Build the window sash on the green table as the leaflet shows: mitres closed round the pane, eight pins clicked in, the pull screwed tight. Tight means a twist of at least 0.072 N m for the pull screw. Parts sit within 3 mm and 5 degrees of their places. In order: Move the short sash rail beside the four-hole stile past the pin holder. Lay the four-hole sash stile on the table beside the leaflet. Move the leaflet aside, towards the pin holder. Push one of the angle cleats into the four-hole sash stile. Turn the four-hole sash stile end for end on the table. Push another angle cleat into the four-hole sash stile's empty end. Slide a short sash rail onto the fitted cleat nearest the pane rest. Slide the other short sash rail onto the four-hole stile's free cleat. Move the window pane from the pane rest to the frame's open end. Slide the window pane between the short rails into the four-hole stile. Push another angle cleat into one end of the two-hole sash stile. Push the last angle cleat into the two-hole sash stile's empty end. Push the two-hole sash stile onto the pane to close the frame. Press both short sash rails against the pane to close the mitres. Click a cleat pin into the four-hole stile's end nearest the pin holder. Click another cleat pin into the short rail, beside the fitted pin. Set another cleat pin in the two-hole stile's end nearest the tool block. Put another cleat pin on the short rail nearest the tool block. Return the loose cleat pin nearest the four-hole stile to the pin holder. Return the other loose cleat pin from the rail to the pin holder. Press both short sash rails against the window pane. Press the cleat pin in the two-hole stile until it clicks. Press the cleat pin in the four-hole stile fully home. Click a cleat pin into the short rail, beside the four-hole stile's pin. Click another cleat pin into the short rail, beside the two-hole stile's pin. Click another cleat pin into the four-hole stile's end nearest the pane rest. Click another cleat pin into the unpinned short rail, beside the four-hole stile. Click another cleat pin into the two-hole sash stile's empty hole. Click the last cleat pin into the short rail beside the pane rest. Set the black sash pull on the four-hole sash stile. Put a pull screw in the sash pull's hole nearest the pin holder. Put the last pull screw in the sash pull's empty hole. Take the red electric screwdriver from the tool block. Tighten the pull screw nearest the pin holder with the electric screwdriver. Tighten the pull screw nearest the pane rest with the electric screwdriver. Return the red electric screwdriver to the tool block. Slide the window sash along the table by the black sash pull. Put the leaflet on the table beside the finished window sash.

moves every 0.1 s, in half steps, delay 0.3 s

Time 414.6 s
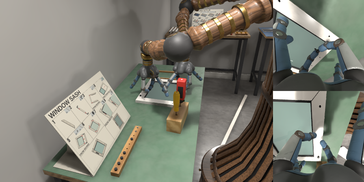C527 R569650548500600500545500411024t500478679i646500658m500522679r354500657e591539642 L515649538500600501454501411007t500513662i623500673m500486662r372500672e540553439

L537510490500498498500
L533510488
L527508490e504504494
hold
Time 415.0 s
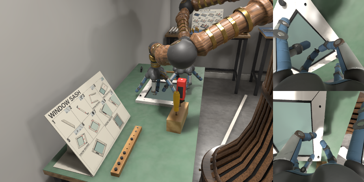C527 R569650548500600500545500411024t500478679i646500658m500522679r354500657e591539642 L526652536500600500469500405007t500513662i621500675m500486662r372500672e543558435

hold
hold
L506496498
L512494493
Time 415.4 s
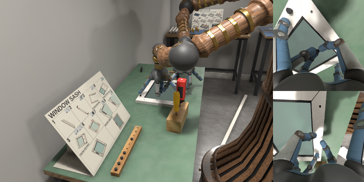C527 R569650548500600500545500411024t500478679i646500658m500522679r354500657e591539642 L530653534500600501469501405007t500513662i621500675m500486662r372500672e544560433

L514492493498500502500
L510492495
L506492498
L502490498
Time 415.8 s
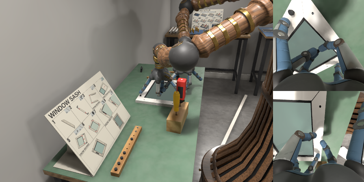C527 R569650548500600500545500411024t500478679i646500658m500522679r354500657e591539642 L531653533500600500469500405007t500513662i621500675m500486662r372500672e544560432

L500488500
L500488500
Rr501500501 L500490500
L500488500
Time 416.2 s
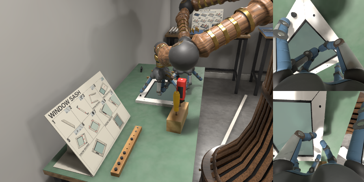C527 R569650548500600500545500411024t500478679i646500658m500522679r353500657e591539642 L532651533500600500469500405007t500513662i621500675m500486663r372500672e544559432

Rr502499502 L502488500
Rr503499503 L504488500
L504488498
Rr504499503 L504488498
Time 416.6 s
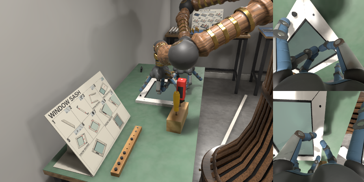C527 R569649548499600500545500411024t500478679i646500658m500522679r352501656e591539642 L532649533500600500469500405008t500513663i621500675m500486663r372500672e543558432

Rr503499502 Li501500500r495500497
Rr501499501 Lt500498499i504500498m501503498r494500495
Rr501499502 Li506500496r493500495
Li507500496
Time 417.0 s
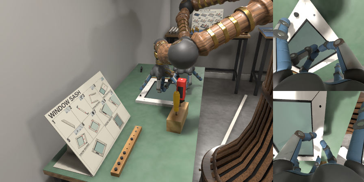C527 R569650548500600500546500411024t500478679i646500658m500522679r355500658e591539642 L532647533500600500469500405008t500513662i621500675m499486663r372500672e543557431

Rr500499500 Li506500496r501500500
Lr500500499
Rr499499499 Li503500498r501500500
L504496498r501500501
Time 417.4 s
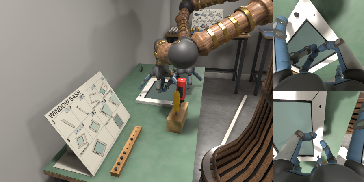C527 R569650548500600500546500411024t500478679i646500658m500522679r356500660e591539642 L532647533500600500469500405008t500513663i628500671m499486663r365500667e543557431

Rr498499498 L506492498
L506492498
Rr497499497 L504492498
L500492500
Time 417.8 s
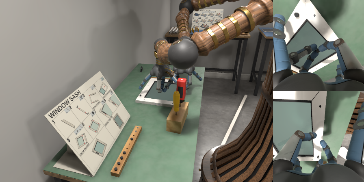C527 R569650548500600500546500411024t500478679i646500658m500522679r357500660e591539642 L532646533500600500469500405008t500513663i631500669m499486663r367500668e543557431

Rr496498496 L494494502
L488494505
Rr494500494 L484492505
Rr495501495 L488494503
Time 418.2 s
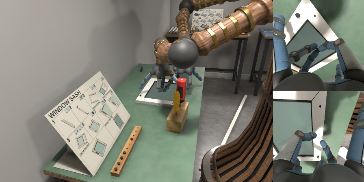C527 R569650548500600500546500411024t500478679i646500658m500522679r357500660e591539642 L532645533500600500469500405008t500513663i631500669m499486663r368500669e543557431

Rr496501496
hold
hold
L484488501500498500500
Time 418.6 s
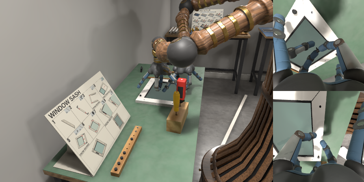C527 R569650549500600500545500411024t500478679i646500658m500522679r356499660e591539642 L529644534500600500469500405008t500513663i631500669m500486663r368500669e542556432

L466478498500494500500e492482504
L462476468500484500500e498484476
L468476438500472500500e509492445
L473476420502464500500e516496431
L473478416500462500500
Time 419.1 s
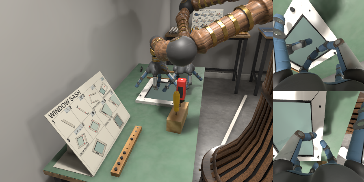C527 R569650548500600500545500411024t500478679i646500658m500522679r357499660e591539642 L525642534500600499471499404008t500513663i631500669m500486663r369500669e541554433

L473480416500464500500i499500500
L473484418500464500500t500497498i498500501m501504498r501500500
L471486420498464500500i496500502r502500501e522496442
L471488420498464500500t500497497i495500503m500505497r504500502e523494446
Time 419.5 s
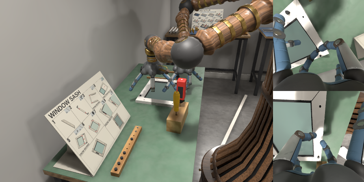C527 R569650548500600500545500411024t500478679i646500658m500522679r357499660e591539642 L518637518500600500496500400008t500513663i631500669m500486663r369500669e545552418

L471488418498464500500i495500503r506500504e527500448
L471490416500462500500t500497498i495500503r507500504e529500450
L473494418500462500500i496500503r506500503e529500452
L473498418498464500500e527502458
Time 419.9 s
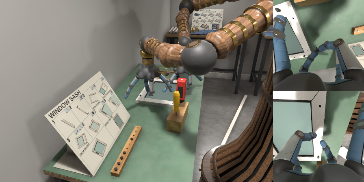C527 R569650548500600500545500411024t500478679i646500658m500522679r357499660e591539642 L512634500500600500524500403007t500513662i628500670m501486663r371500670e551552403

L471500418498466500500e528504462
L471502418500468500500e528502464
L473504418500472500500t500498499e528502466
L473508418498474500500i501500499m500504497r498500499e524502472
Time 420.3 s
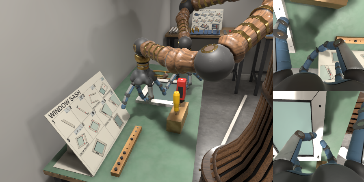C527 R569650548500600500545500411024t500478679i646500658m500522679r357499660e591540642 L505633481500600500551500414007t500513662i623500674m500486663r378500674e558552392

L473512420498478500500i504500497m500504498r495500497e523504477
L471518422498484502500t500498499i506500496r493500496e521504479
L473522422498488502500i506500496r493500496e519504483
L475526421500492500500i505500497e517504485
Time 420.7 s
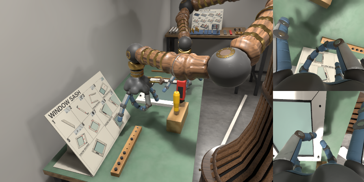C527 R569650548500600500545500411024t500478679i646500658m500522679r357499660e591539642 L498634462500600500569500428007t500513663i622500674m500486663r378500674e565553383

L473528424e513504489
L475532425e510506493
L478534431e508508498
L480538439e506512502
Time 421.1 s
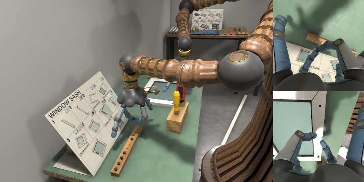C527 R569650548500600500545500411024t500478679i646500658m500522679r357499660e591539642 L491640444500600500576500435007t500513663i629500670m500486663r371500670e571554378

L488540463m500504496e501514508
L497538486t500497498i498500501m500505496r501500501
L502522498i496500503m500506496r504500502
Li495500503m500505497r505500503
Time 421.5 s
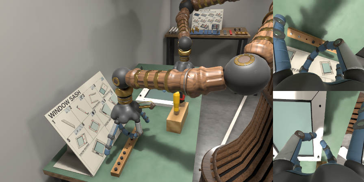C527 R569650548500600500545500411024t500478679i646500658m500522679r357499660e591539642 L485648429501600501576500435007t500513663i630500669m500486663r370500669e573556376

Lm500504498
Li501500500m500503498r499500500
L502498502t500498499i504500498r496500498
hold
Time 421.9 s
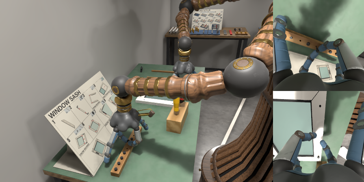C527 R569650548500600500545500411024t500478679i646500658m500522679r357499660e591539642 L485654427500600500576500435007t500513663i627500671m500487663r373500671e574558377

Li503500498r497500498
hold
hold
L502496504
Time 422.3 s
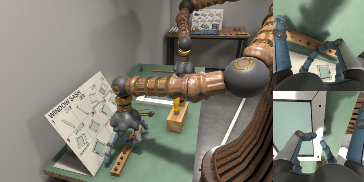C527 R569650548500600500545500411024t500478679i646500658m500522679r357499660e591539642 L485654427500600500576500435007t500513663i629500671m500486663r371500671e574558377

hold
hold
hold
L502502502
L502506502
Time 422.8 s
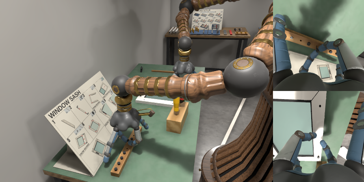C527 R569650548500600500545500411024t500478679i646500658m500522679r357499660e591539642 L485654427500600500576500435007t500513663i631500669m500486663r370500669e574558377

L502506502
L502504502
L502502502
hold
hold
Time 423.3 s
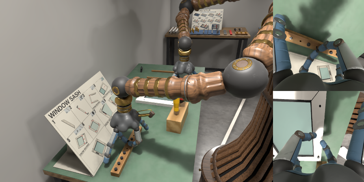C527 R569650548500600500545500411024t500478679i646500658m500522679r357499660e591539642 L485655427500600500576500435007t500513663i631500669m500486663r370500669e573559378

L502498500
L502500500
hold
hold
hold
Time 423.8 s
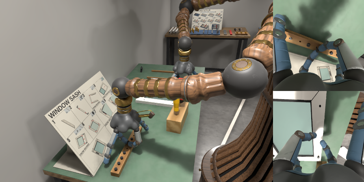C527 R569650548500600500545500411024t500478679i646500658m500522679r357499660e591539642 L485656427500600500576500435007t500513663i631500669m500486663r370500669e573559378

L504500502
hold
L504500502
L504500502
L504502502
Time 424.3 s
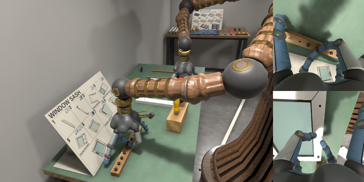C527 R569650548500600500545500411024t500478679i646500658m500522679r357499660e591539642 L485656427500600500576500435007t500513663i631500669m500486663r370500669e574559378

L506502504
hold
L506500506
hold
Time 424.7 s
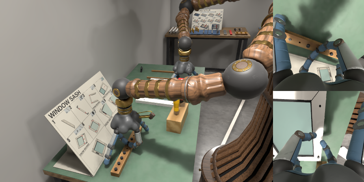C527 R569650548500600500545500411024t500478679i646500658m500522679r357499660e591539642 L485657427500600500576500435007t500513663i631500669m500486663r370500669e574560378

L506500506t500497498
L506500506i499500501m501504498r501500501
L506500506i497500502m501505498r503500502
Li495500503m501505497r505500503
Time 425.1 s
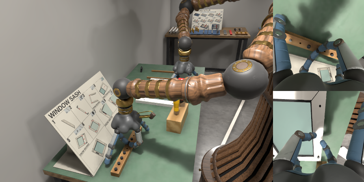C527 R569650548500600500545500411024t500478679i646500658m500522679r357499660e591539642 L485657428500600500576500435007t500513663i631500669m499486663r370500669e574560378

Lm502505497
Li496500502r505500502
Li496500502r505500502
hold
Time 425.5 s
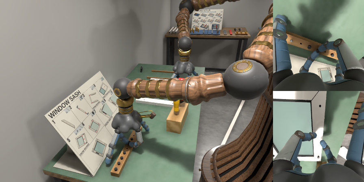C527 R569650548500600500545500411024t500478679i646500658m500522679r357499660e591539642 L486657428500600500576500435007t500513663i628500671m498486663r372500671e574560378

Lt500497497i497500502r502500501
Lt500497498i498500501m502504498
Lt500499499i501500500m501501499r499500500
Lt500501500i502500499m500499500
Lt500502500m500499500
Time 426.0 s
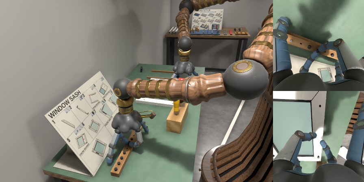C527 R569650548500600500545500411024t500478679i646500658m500522679r357499660e591539642 L486657428500600500576500435007t500513663i623500674m498486663r378500674e574560378

L504500502t500502500m500498500
Lt500503500m501497500
Lt500507501i504500498m501493501r496500498
Lt500508501i512500492m502493501r487500492
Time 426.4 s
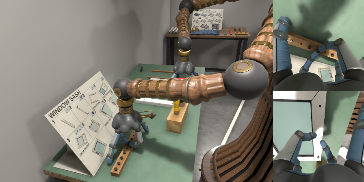C527 R569650548500600500545500411024t500478679i646500658m500522679r357499660e591539642 L486657428500600500576500435009t500514662i624500673m498485662r377500674e574560378

Lt500507501i515500490m502493501r484500489
Lt500505501i514500490m502494501r484500489
L502498502i511500492m502496502r489500491
L502488502t500501500i507500494m500500501r493500494
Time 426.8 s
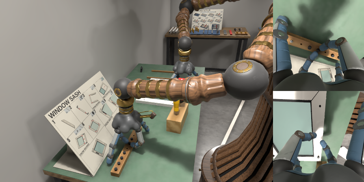C527 R569650548500600500545500411024t500478679i646500658m500522679r357499660e591539642 L486657428500600500576500435019t500519662i628500671m499481662r373500671e574560378

L502478502t500497499i501500499m500504498r500500499
L502468500t500496498i496500504m499506497r503500502
L502466500i493500506r504500503
L502478500t500501501i504500496m500499501r492500493
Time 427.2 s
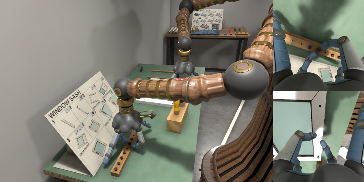C527 R569650548500600500545500411024t500478679i646500658m500522679r357499660e591539642 L486657428500600500576500435028t500524663i643500660m501476663r358500661e574560378

Lt500500501i505500496m500501500r491500492
Lt500500502i507500494m500498502r489500491
Lt500499500i502500498m500501500r494500495
Lt500500501i501500498m500498502
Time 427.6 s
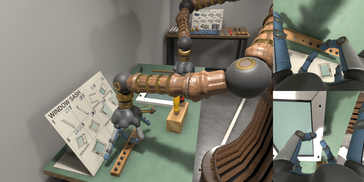C527 R569650548500600500545500411024t500478679i646500658m500522679r357499660e591539642 L486651428500600500576500435019t500520661i639500664m500481660r365500667e574558376

Li501500499r497500497
R502496502 L504494506
R504478504 L507484522e486490507
R511458509 L511472543r496500497
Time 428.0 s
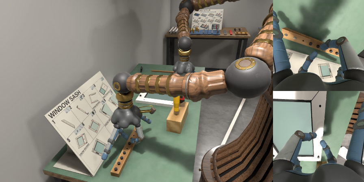C527 R569650548500600500545500411024t500478679i646500658m500522679r357499660e591539642 L486651428500600500576500435020t500520662i644500659m500481662r356500659e574558376

R532460536 L514458569
R554474565500504500500 L518448591r497500497
R561486576500524500500 L523446607r499500499e460486533
R554496567500546500500 L523450613e454486541
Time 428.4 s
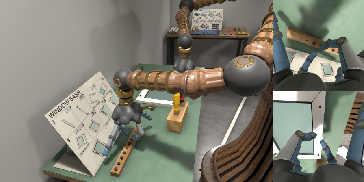C527 R569645549500600500545500411024t500478679i646500658m500522679r357499660e592536644 L487648433500600500576500435022t500521663i646500657m500479663r357500660e573556377

R537500542500566498500 L523460615e453494551
R519500519500578498500 L521472617500500500500e452500559
R509500509502582500500 L521482617e452504567
R506500504502584500500 L523488619e454508573
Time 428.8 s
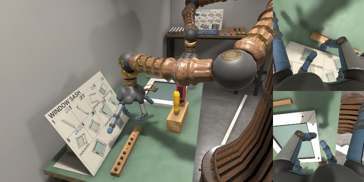C527 R581641563499600500528500404024t500478679i646500658m500522679r357499660e607534658 L491637455500600500576500435022t500521663i646500657m500479663r354500657e566554383

R504500502500582500500 L526494621e457510579
R504500502500578500500 L526498621e457510585
R504500500500562500500 L526498621e459508589
R502500498500544500500 L526500621e464508592
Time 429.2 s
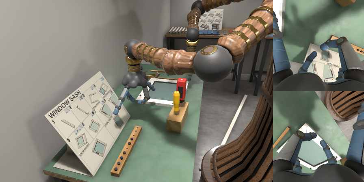C527 R583641566500600500466500406024t500478679i646500658m500522679r357500660e619546661 L496633481500600499576500435022t500521663i646500657m500479663r354500657e556554396

R502500500502524500500 L524504619502506500500e468506596
L523510615502512500500e472504596
L520522597502524502500
L517532575500538502500
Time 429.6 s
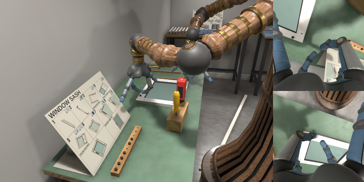C527 R584641567500600499426500433024t500478679i646500658m500522679r357500660e626557661 L501633509500600499576499435022t500521663i646500657m500479663r354500657e547556415

L511532541502538502500
L505526512502532502500
L502514496502518500500
hold
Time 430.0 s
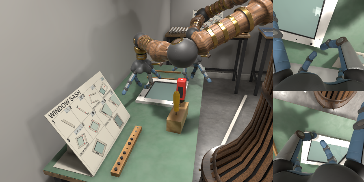C527 R584642567500600500424500436024t500478679i646500658m500522679r357500660e626558660 L505638531500600499563499422022t500521663i646500657m500479663r354500657e542556434

R500498498 L500498496
hold
hold
hold
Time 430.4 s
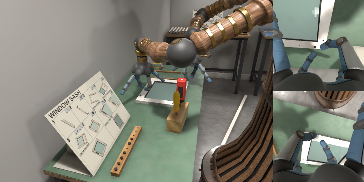C527 R584641567500600500424500435024t500478679i646500658m500522679r357500660e626558660 L506642532500600499551499414022t500521663i646500657m500479663r354500657e543557436

L502500496
L502500494
hold
hold
hold
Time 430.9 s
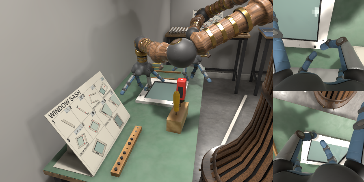C527 R584641567500600500424500435024t500478679i646500658m500522679r357500660e626558660 L505642532500600500551500414022t500521663i646500657m500479663r354500657e543558435

Lt500503502i499500501m500497502r502500501
Lt500520512i491500507m500481511r509500507
Lt500547520i483500513m500454521r520500515
Lt500563516i474500516m500434516r528500517
Lt500556506i472500515m500439506r524500514
Lt500535498m500460498r518500508
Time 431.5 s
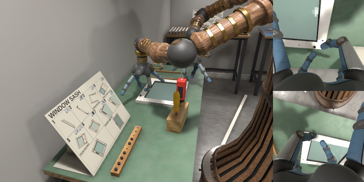C527 R584641567500600500424500435024t500478679i646500658m500522679r357500660e626558660 L505642532500600500551500414033t500526667i644500659m500474667r357500659e543558435

Lt500524495m500475495
Lt500513496
Lt500509497
hold
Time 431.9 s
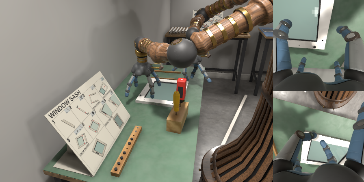C527 R584641567500600500424500435024t500478679i646500658m500522679r357500660e626558660 L505642532500600500551500414173t500596683i614500677m500404683r385500677e543558435

Rt500497501i499500501m500504501r498500498 Lt500501500
Rt500477507i491500507m500523506r506500504
Rt500456509i483500513m500551508r518500512
Rt500433502i474500516m500568502r527500515
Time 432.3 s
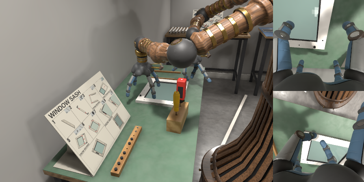C527 R584641567500600500424500435024t500478679i646500658m500522679r357500660e626558660 L505642532500600500551500414195t500610679i610500679m500391679r389500678e543558435

Rt500438494i475500514m500564494r521501510
Rt500459492i480500509m500541492
Rt500481494m500522494r505500501
hold
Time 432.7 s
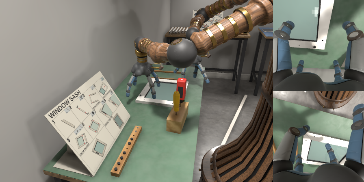C527 R584641567500600500424500435114t500433688i630500670m500567687r376499674e626558660 L505642532500600500551500414195t500610679i610500679m500391679r389500678e543558435

Rt500497499
Rr501500500
hold
R496498504498502500500t500507500i495500500m500495500r505500500 L508498494502502500500t500495500i494500500m500504500r506500501
